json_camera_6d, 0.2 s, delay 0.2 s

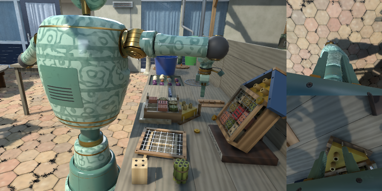R 340 -12 1098, 2 91 42, -29 41 -87, 36. L -462 -117 1345, 0 94 34, 98 -7 20, 29. Base. Camera 514, 1 -94 -34
{"right": {"position": [0.340, -0.012, 1.098], "rotation": [0.958, 0.103, -0.269, -0.287, 0.409, -0.866], "gripper": 0.036}, "left": {"position": [-0.462, -0.117, 1.345], "rotation": [-0.208, -0.329, 0.921, 0.978, -0.066, 0.197], "gripper": 0.029}, "base": [0.000, 0.000, 0.000]}

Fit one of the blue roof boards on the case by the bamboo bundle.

{"right": {"position": [0.383, -0.007, 1.090], "rotation": [0.828, 0.193, -0.527, -0.557, 0.389, -0.733], "gripper": 0.036}, "left": {"position": [-0.462, -0.117, 1.345], "rotation": [-0.208, -0.329, 0.921, 0.978, -0.066, 0.197], "gripper": 0.029}, "base": [0.000, 0.000, 0.000]}
